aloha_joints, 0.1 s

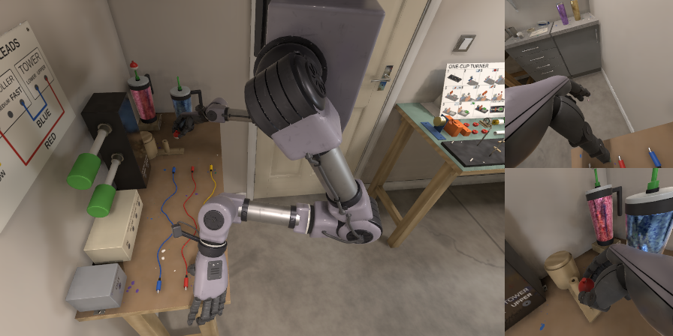R joints -8 10 96 21 -31 48, 509 -283 100, 45 59 -67, 80 -60 0, 25, tips 15 27 124, 22 65 125, 5 67 125, -12 42 56, -28 39 52. L joints -39 -3 130 -37 -86 123, 196 374 145, 38 3 -92, 42 -90 14, 96, tips 15 12 123, 26 -105 124, 5 -106 125, -16 -106 122, -40 -102 103. Torso joints 790. Base. Camera 28 593 813, 11 -71 -70, -98 -19 3
[-0.688, -0.046, 2.263, -0.639, -1.501, 2.147, 1.00, 0.015, 0.012, 0.123, 0.026, -0.105, 0.124, 0.005, -0.106, 0.125, -0.016, -0.106, 0.122, -0.040, -0.102, 0.103, -0.134, 0.174, 1.669, 0.367, -0.535, 0.845, 0.26, 0.015, 0.027, 0.124, 0.022, 0.065, 0.125, 0.005, 0.067, 0.125, -0.012, 0.042, 0.056, -0.028, 0.039, 0.052, 0.790, 0.000, 0.000, 0.000]

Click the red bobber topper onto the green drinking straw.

[-0.688, -0.047, 2.262, -0.640, -1.500, 2.147, 1.00, 0.015, 0.012, 0.123, 0.026, -0.105, 0.124, 0.005, -0.106, 0.125, -0.016, -0.106, 0.122, -0.040, -0.102, 0.103, -0.148, 0.185, 1.790, 0.188, -0.620, 1.080, 0.10, 0.018, 0.052, 0.116, 0.021, 0.054, 0.122, 0.005, 0.053, 0.120, -0.012, 0.042, 0.056, -0.027, 0.039, 0.052, 0.790, 0.000, 0.000, 0.000]
